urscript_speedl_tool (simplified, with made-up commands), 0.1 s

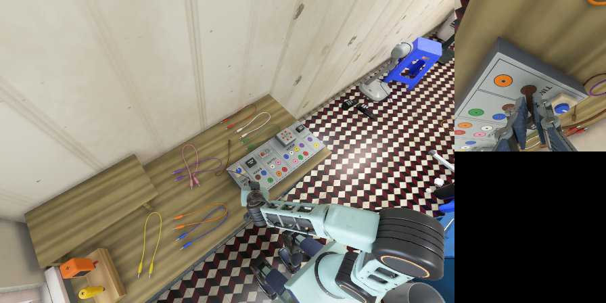R 135 873 302, 3 81 59, -100 1 5, 11. Base. Camera 952, 4 88 47, 100 -4 0

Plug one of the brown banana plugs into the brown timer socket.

speedl(in_tool([0.012, 0.001, 0.021, 0.00, 0.00, 0.00]), a=5)
rq_move(255)
set_base([0.000, 0.000, 0.00])
